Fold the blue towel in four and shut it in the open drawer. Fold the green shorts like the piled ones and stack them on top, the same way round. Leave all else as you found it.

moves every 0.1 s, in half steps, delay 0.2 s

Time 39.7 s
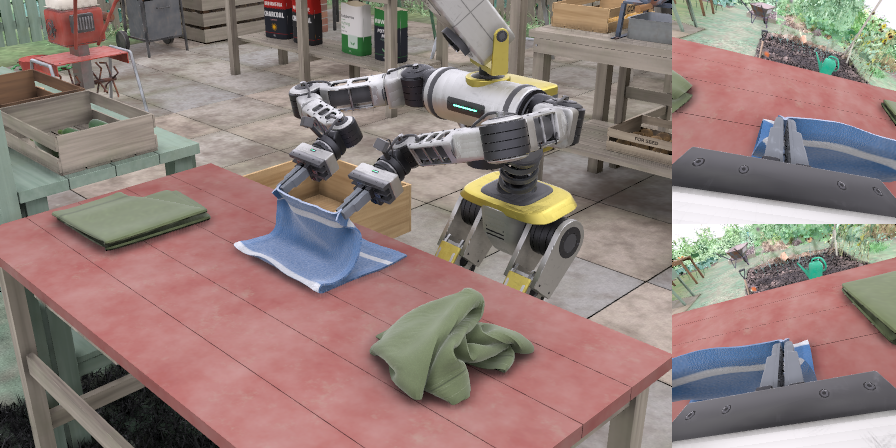C524 R468673684430539441436500576004e481650784 L502673644429540441436500577004e577628619

R521530519 L521528519497500503500
R521530519500500503500 L522528518497500503500
R521528519498500504500 L521528519
R519528518497500503500 L519528518498500504500
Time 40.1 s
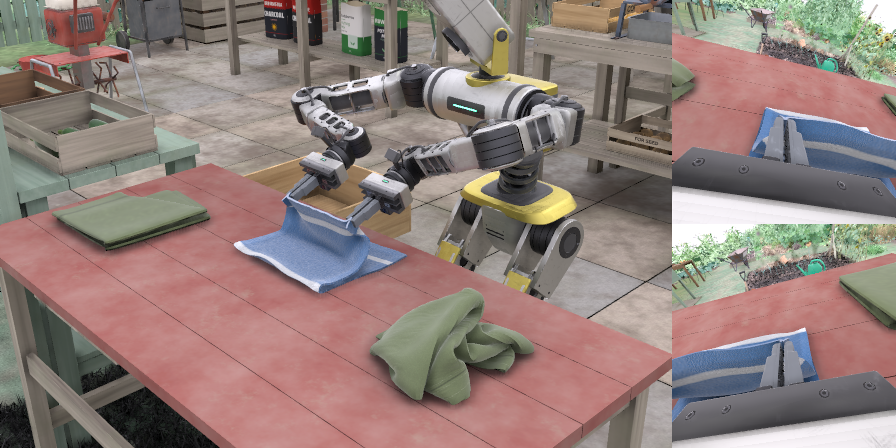C524 R473680688429537441436500577004e483655786 L507680648429537440436500577004e574632621

R521526516497500503500 L519528518
R520526515 L519526518498500501500
R518526516498500501500e505510506 L518524516497500503500e484518513
R515524516497500503500 L518524513e485518517
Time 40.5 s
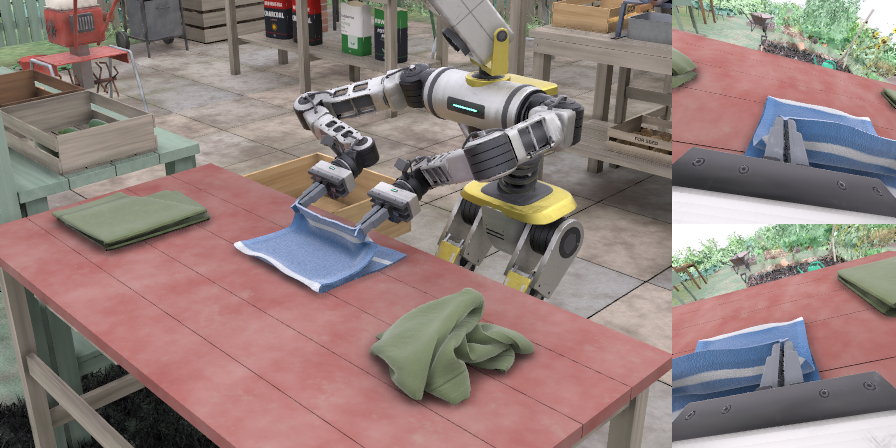C524 R478686692428534440436500577004e485659788 L511686652428535440436500577004e571637623

R517522515 L517522515498500501500
R516522513498500501500 L516522513500500503500
R516522513498500501500 L514520511
R514518511498500501500 L514518511498500501500
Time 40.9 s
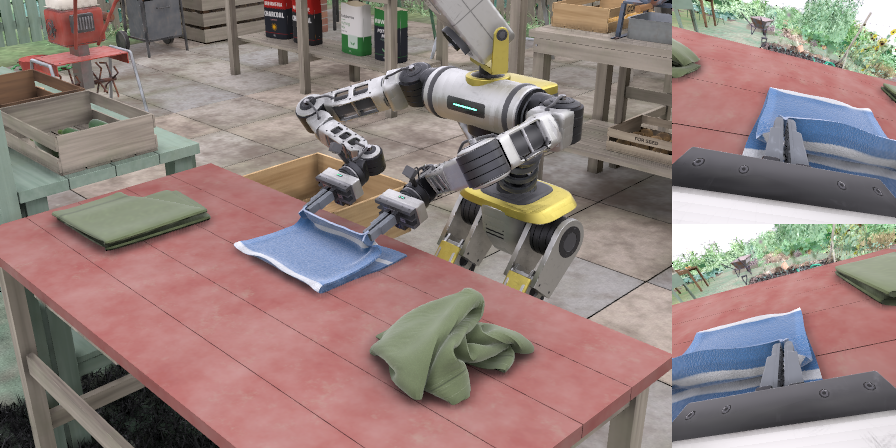C524 R482691695427532439436500577004e486661790 L515691655427532439436500577004e569642626

R508510507
L503504503
hold
L500500500
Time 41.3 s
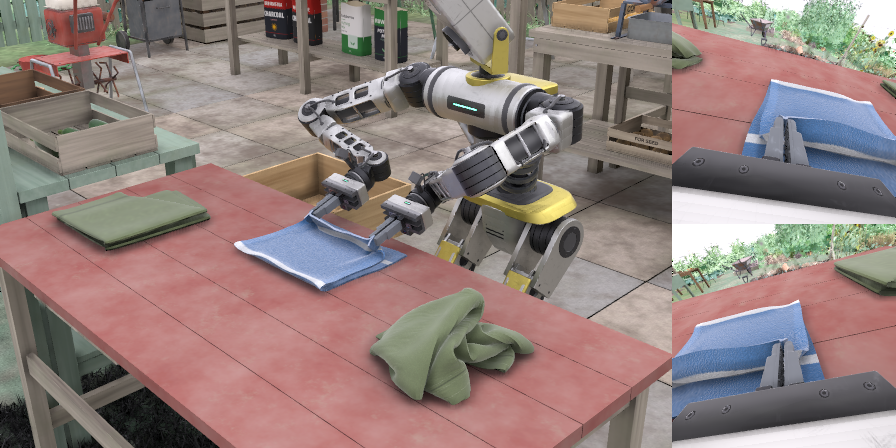C524 R484694697427531439436500577004e487663791 L517694657427531439436500577004e568644627

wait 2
L499500498
hold
L499500498
hold
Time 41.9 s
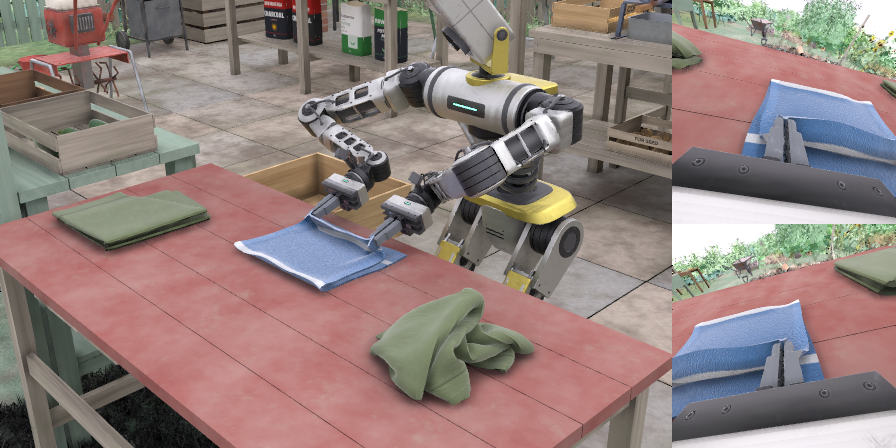C524 R484694697427531439436500577004e487663791 L517694657427531439436500577004e568644627

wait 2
R500500503500500500510 L502500499500500500510
R498500504500500500512 L504500499500500500512
R498500504 L506500498
R499500506500500500510 L506502498498500501509
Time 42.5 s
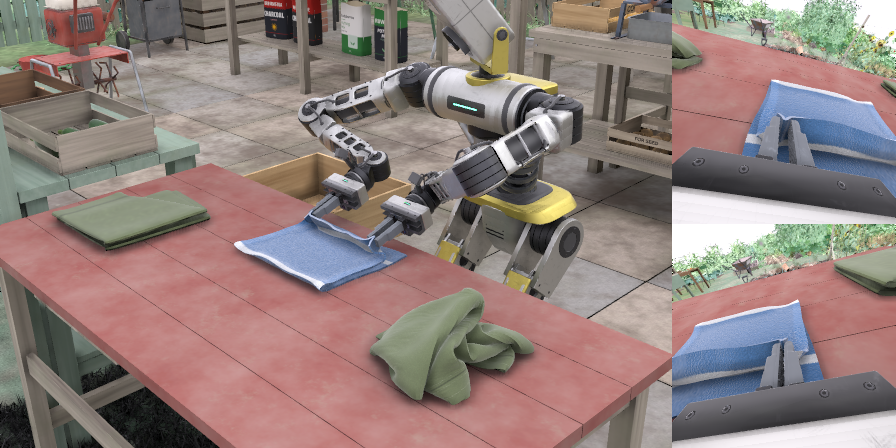C524 R484694697427531439436500577016e487662791 L517694657427531439436500577016e568644627

R498502507 L507502497
R498502507498500501506 L506500498500500500507
R498500507 L506500498
hold
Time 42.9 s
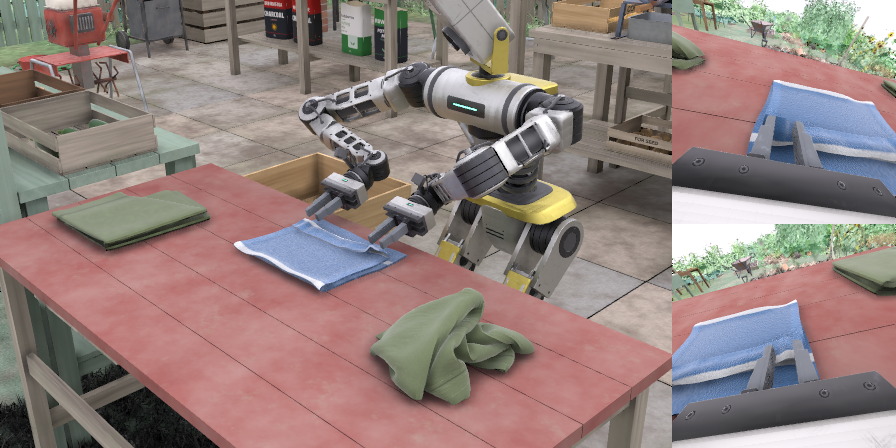C524 R483694699427531439436500577032e488662793 L519694656427531439436500577032e569645626

L502500499
hold
hold
R510496510506500495500 L512496508505500496500e498494501
R519490521510500490500 L524490517510500490500
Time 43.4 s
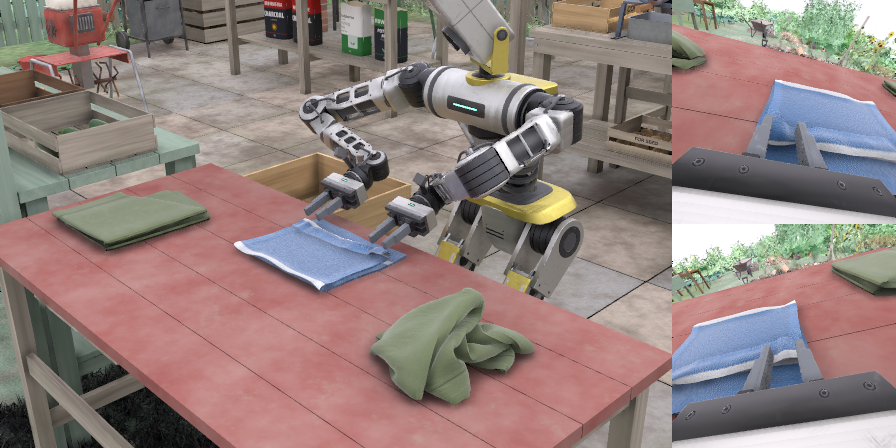C524 R483694699427530439436500577032e488662793 L519694656427531439436500577032e569645626

R518488519508500491500 L526484520511500486500
R508494509505500493500 L524486517511498486500
L514492511
hold
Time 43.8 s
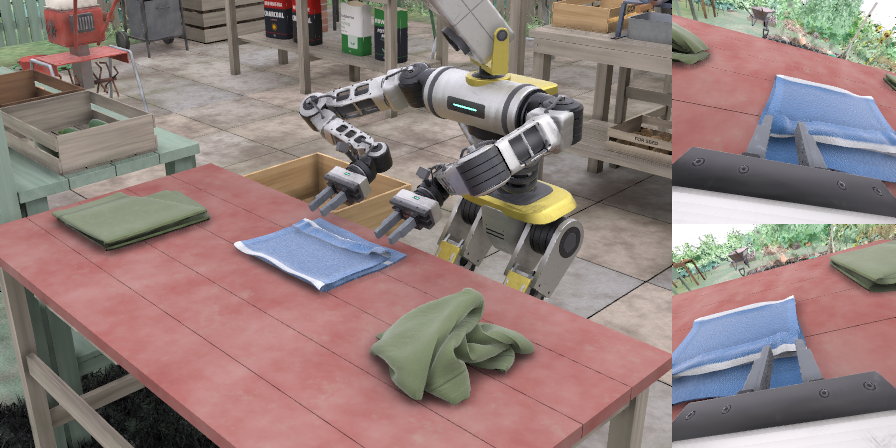C524 R486693702429538441436500577032e488660796 L524692659430541441436500577032e570643624

hold
hold
R490494490505500496525 L487494490505500496525
R479486481508500491520 L475488479507500492520
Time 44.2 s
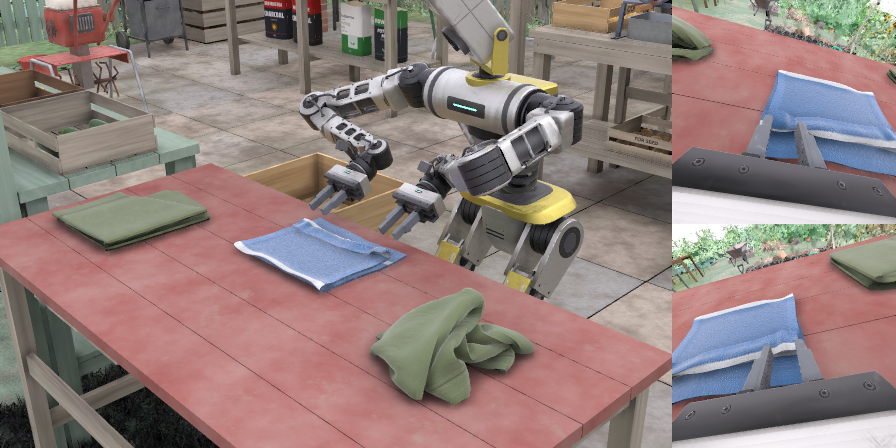C524 R486693702429539441436500577032e488660796 L525691660431543442435500576032e570643625

R473480476510500490500 L469486471508500491500e525468477
R471480474508500488495 L467486472508502491495e525468477
R470480475510500487500e491486489 L467484472510502490500e526470481
R471480477511500486495e488472482 L467484472510500490494
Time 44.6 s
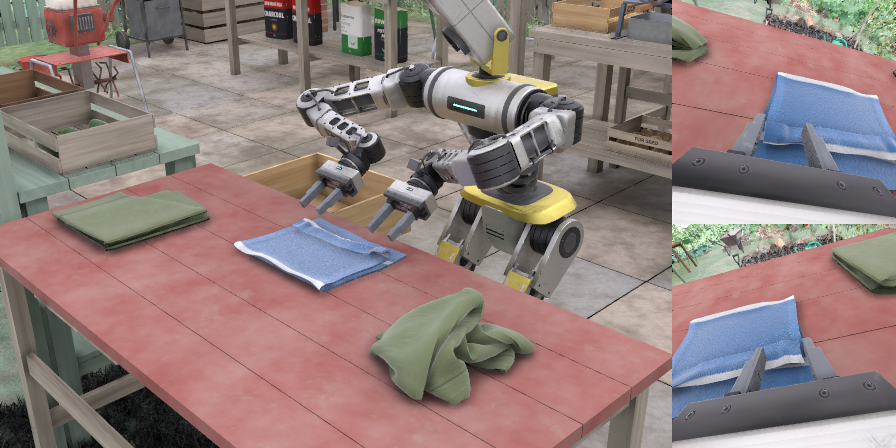C524 R481689698433548444436500577047e485655792 L519688655434551445436500577048e575637620

R475482479511500486500e484460477 L470484475510500490500
R479480481511500486497e488470479 L474484477511500488497
R487482487513500484500e492480481 L482484484511500486500
R491484492515500483500e492478483 L488486489511500486500
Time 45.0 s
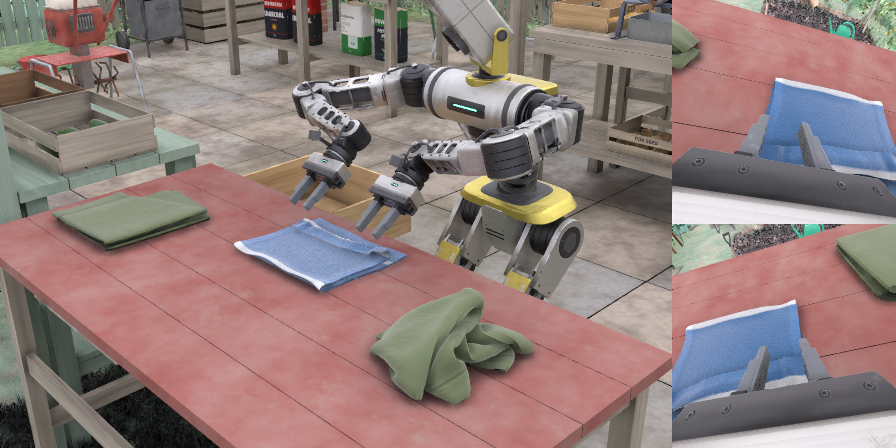C524 R475685693438560449436500577039e482649788 L512685649439560449436499577039e580632617

R493484495515500483500e493478482 L494488492513500484500
R496484495516500482500e492476483 L495486494515500483500
R497484497516500482500 L495486497516500482500
R499486498516500482503 L497488497516500482500
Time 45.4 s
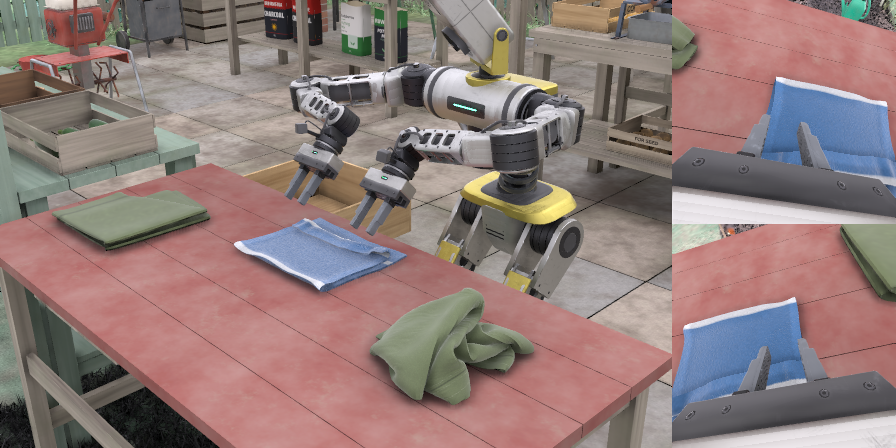C524 R473681692447573456436500577039e481644784 L510682647447572456436500577039e582629615

R497486500515500480500 L497486497516500482500
R499486498515500480500 L499486498515500480503
R500486500516500482500 L500488500516500482500
R502486499515500483500 L500488500516500482500
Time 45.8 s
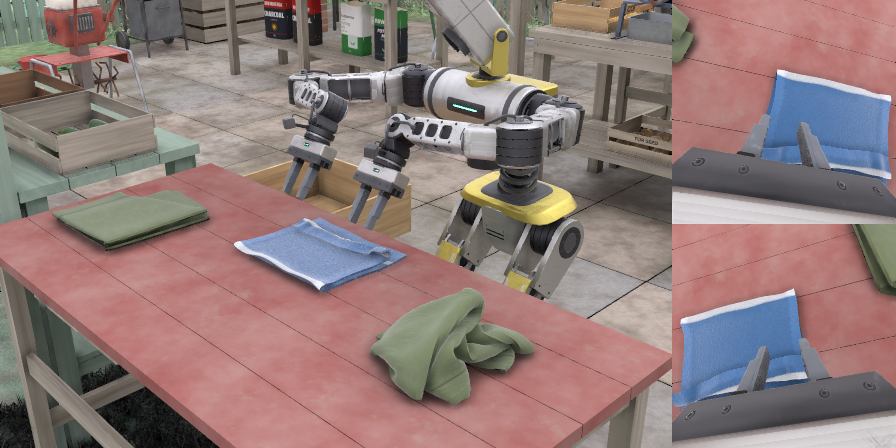C524 R473678691459584466436500577042e480640780 L510679647458584465436500577040e583627615

R502488499515500483500 L500488500516500482500
R500488500515500483500 L501488502515500483500e494490505
R501488502515500483500 L501490502513500482500e494490505
R501490502515500483500 L501490502515500483500e494492505
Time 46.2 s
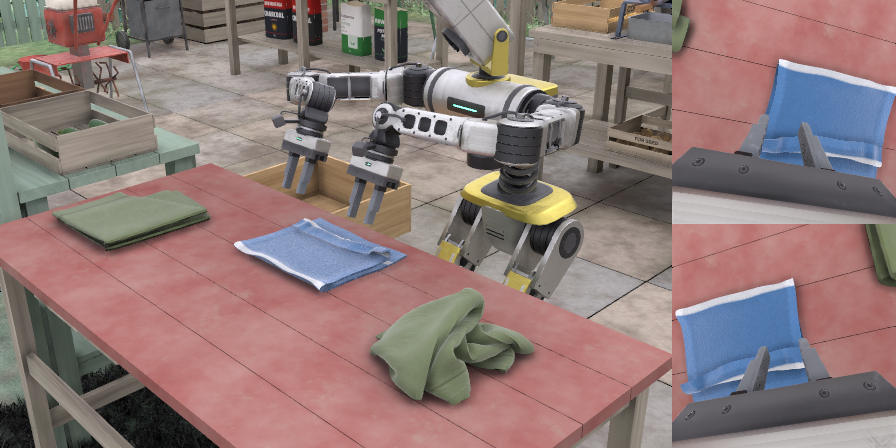C524 R473675691471593476436500577042e479637775 L510676647471593476436499577042e583625616

R501492502513500484500 L501490502513500484500e489500506
R503492500511500486500 L503490500511500486500e489500506
R503494503511500486500 L501494502511500486500
R503496503513500487503 L501494502511500486503
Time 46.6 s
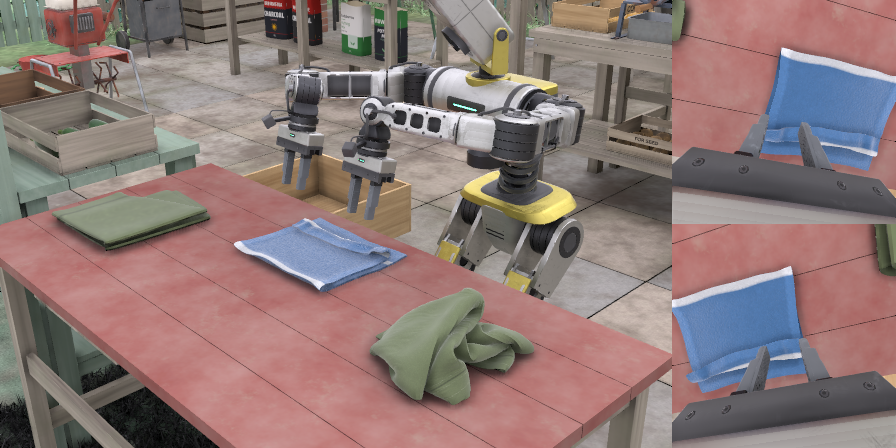C524 R474673691483597485436500577042e479635770 L510674647483597486436500577042e581624617

R503496503511500488500 L503494503511500486500
R503496500510500490500 L504494502510500490500
R501498502505500493500 L503496503506500495500
hold
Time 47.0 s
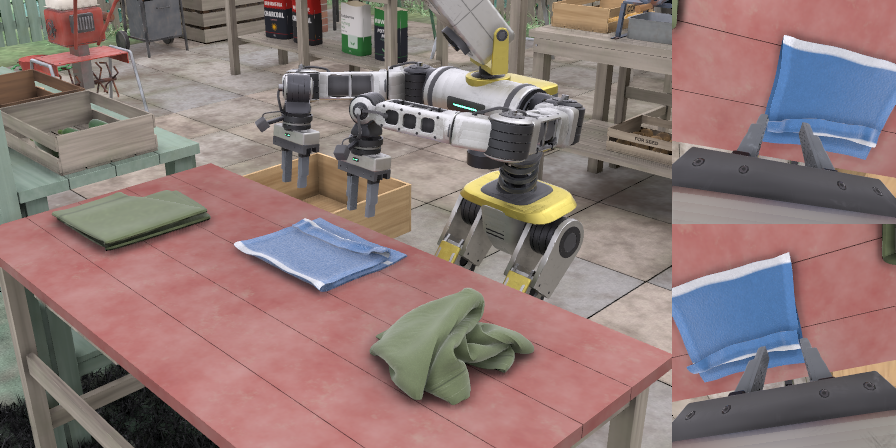C524 R474672692492599494436500577045e479634766 L511672648492600494436500577045e579625618

L500500500
R500500500
hold
hold
R498512491502500499503 L492512499500500497503
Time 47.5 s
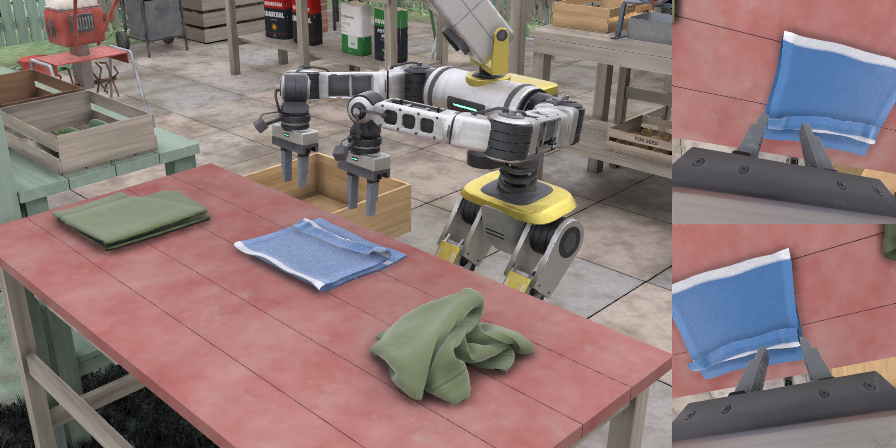C524 R474672692493600494436500577045e479634765 L511672648493600495436499577045e579625618

R496524483503500497509 L484526500500500497509
R495534478503500497500 L480534501502500496500
R498536478503500497506 L480536501503500497506
R498538478502500496500 L480540501503500497500
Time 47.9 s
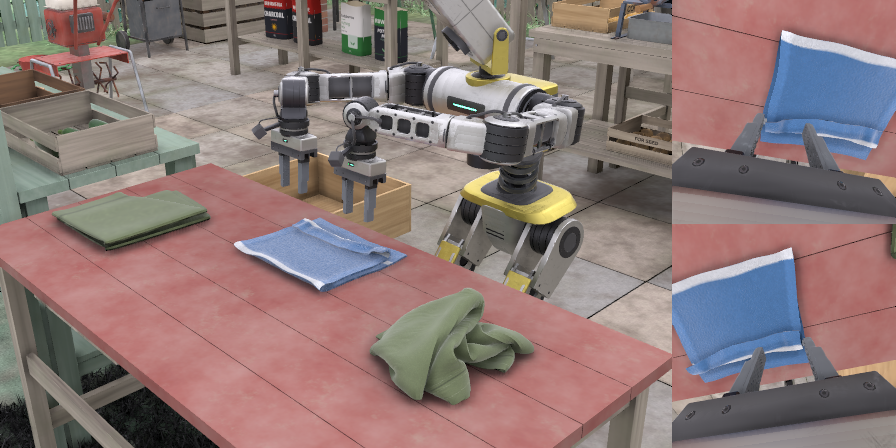C524 R474677689495600496436499577054e479636762 L508677648495600496436500577054e576627620

R496540480502500496506 L482542499502500496506
R497544484503500497500 L486542501502500496500
R498544488503500497504 L488544502503500497504
R499544493502500496500 L494544502503500497500e494516505
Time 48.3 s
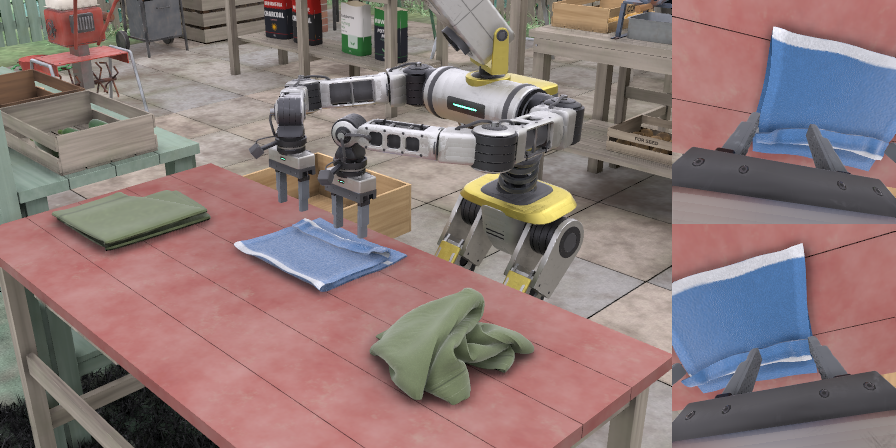C524 R473686685497600498436500577066e479640757 L504686648498600498436501577066e572632622

R500544497502500496500e502516496 L497544500503500497500
R500542500e502512499 L500542500
R500540500 L500540500
R500538500 L500536500
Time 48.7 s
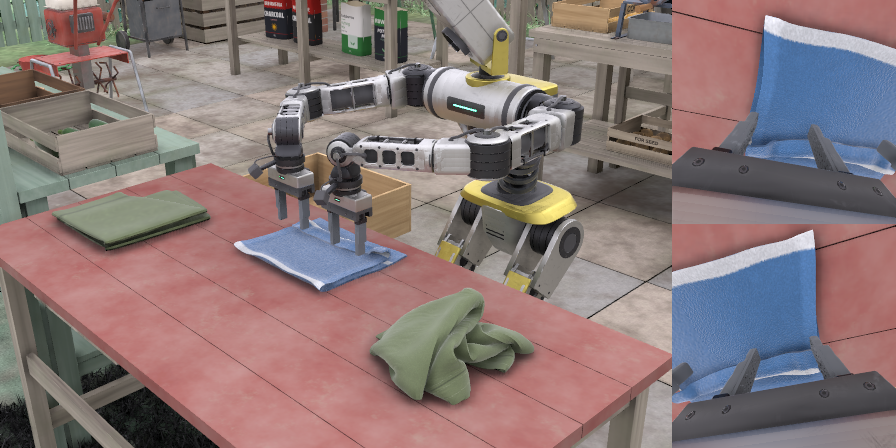C524 R473695684500600500436500577070e480644756 L503696648500600500436500577070e571636623

R500532500 L500532500
R500518500 L500518500
hold
hold
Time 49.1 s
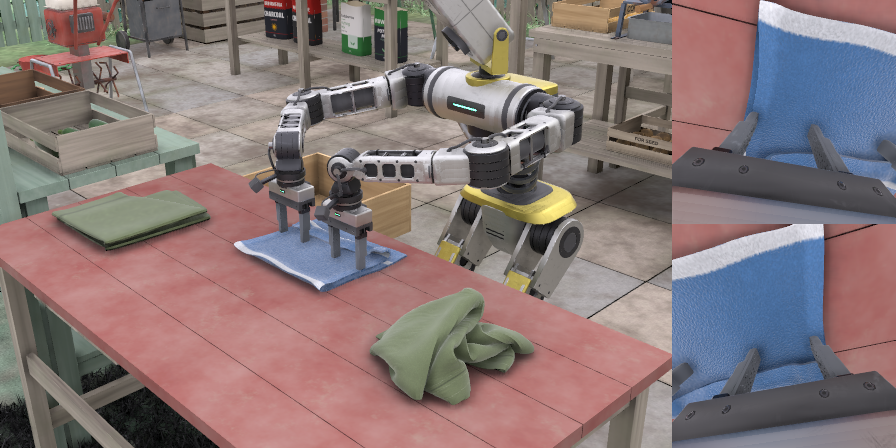C524 R473702684500600500436500576070e480647756 L503702648500600500436500577070e571640624

R504500505 L503500503
R508500507 L508500507
R510500510 L510500510
R510500510 L510500510
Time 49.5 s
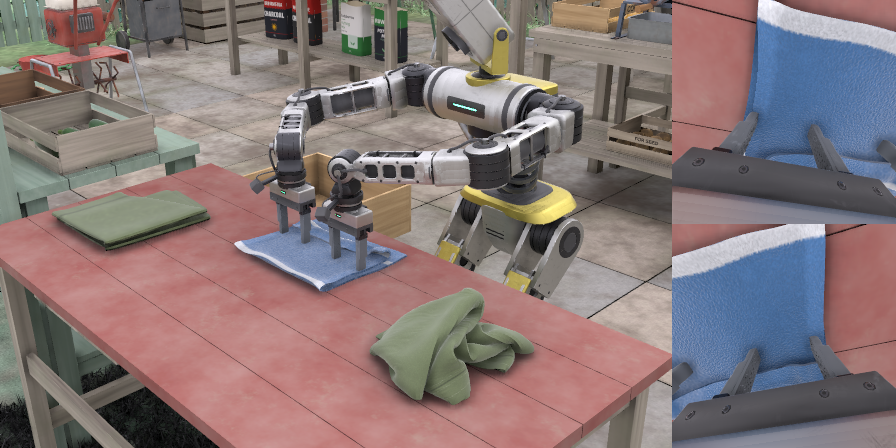C524 R474702685500600500436500577070e480647757 L504702649500600500436500577070e571640623

R512500508 L510500510
R513500510 L513500510
R513500513 L513500510
R513500513 L512502511
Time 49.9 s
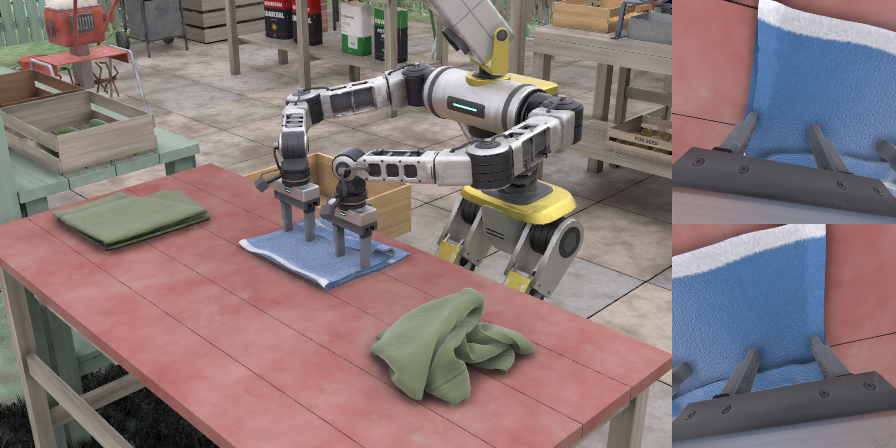C524 R476702687500600500436500577070e480647759 L507702651500600500436500577070e572640622

R513500510 L513502513
R514500511 L514500511
R514500511 L514500511
R514500511 L513500513
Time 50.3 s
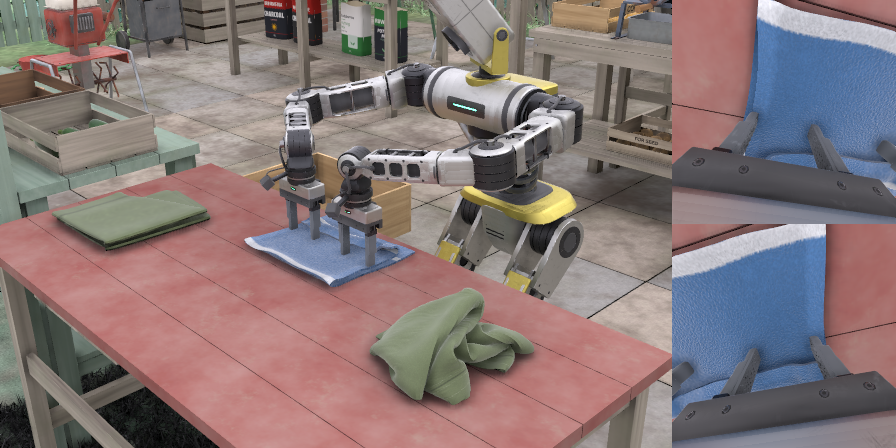C524 R479702689500600500436500576070e480648762 L510702654500600500436500577070e573640621

R516500513 L514500514
R514500514 L516500513
R514500514 L514500511
R514500511 L514500511
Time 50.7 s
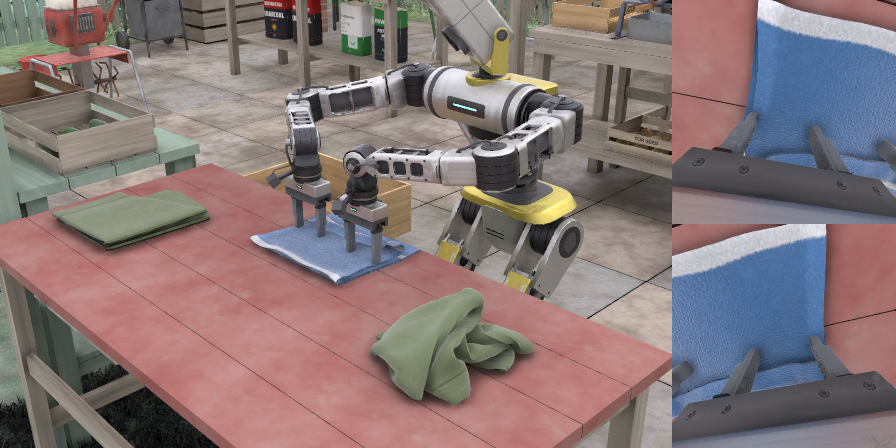C524 R483702692500600500436500577070e479648764 L513702657500600500436500577070e575640620

R514500511502502499500 L513500513
R514500511 L513500513
R514500511 L514500511
R514500511 L514500511
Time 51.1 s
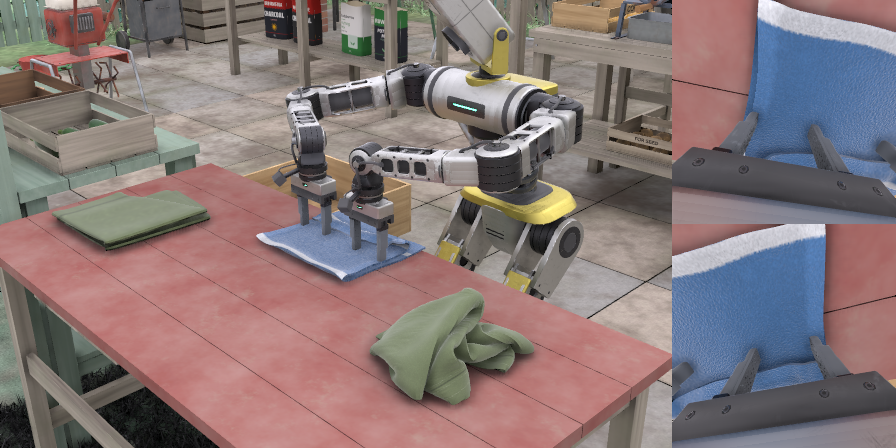C524 R486702695500600500436500577070e479648766 L516702659500600500436500577070e575640620

R514498511 L513500513
R512498511e499494508 L513498513
R512498511e498490510 L513498510e503492500
R513496510e499494508 L512496508
